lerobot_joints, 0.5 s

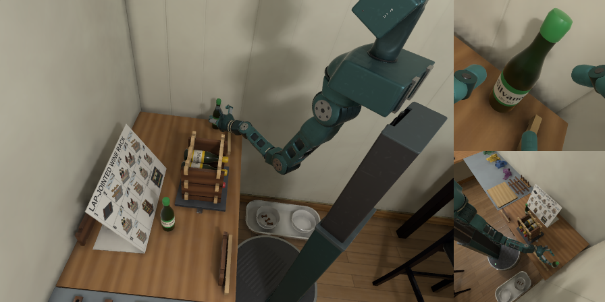R joints 12 10 77 55 -26 46, 647 -127 123, 78 -49 -38, -53 -85 0, 95, tips 0 -56 153, 48 28 153, -48 28 153. Torso joints 773. Base. Camera -146 708 1026, 46 -53 -71, -68 -72 10
{"j1.pos": 11.8, "j2.pos": 10.3, "j3.pos": 77.2, "j4.pos": 55.0, "j5.pos": -25.8, "j6.pos": 46.4, "grip.pos": 64, "thumb_x.pos": 0.0, "thumb_y.pos": -56.3, "thumb_z.pos": 152.6, "index_x.pos": 48.1, "index_y.pos": 27.8, "index_z.pos": 152.6, "middle_x.pos": -48.0, "middle_y.pos": 27.7, "middle_z.pos": 152.7, "t1.pos": 772.9, "forward.pos": 0.0, "left.pos": 0.0, "turn_left.pos": 0.0}

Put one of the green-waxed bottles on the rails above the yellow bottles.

{"j1.pos": 12.0, "j2.pos": 11.3, "j3.pos": 74.7, "j4.pos": 58.0, "j5.pos": -24.8, "j6.pos": 42.4, "grip.pos": 65, "thumb_x.pos": 0.0, "thumb_y.pos": -56.1, "thumb_z.pos": 152.6, "index_x.pos": 48.6, "index_y.pos": 27.8, "index_z.pos": 153.0, "middle_x.pos": -48.1, "middle_y.pos": 28.1, "middle_z.pos": 152.7, "t1.pos": 772.9, "forward.pos": -0.3, "left.pos": 0.0, "turn_left.pos": 0.0}
